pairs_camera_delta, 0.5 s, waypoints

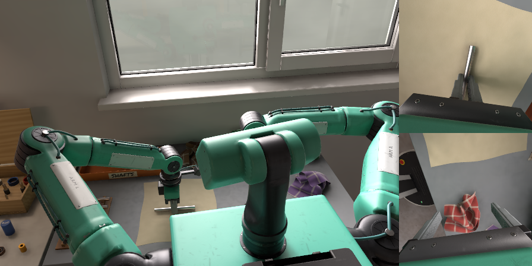R 162 160 1051, 5 85 52, -8 -51 85, 110. L -86 259 1143, 4 84 54, 7 53 -84, 11. Base. Camera 829, -4 -85 -52

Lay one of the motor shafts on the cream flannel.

R: position x=+0 y=+1 z=+0 | L: position x=+0 y=+0 z=+0 grip=+15
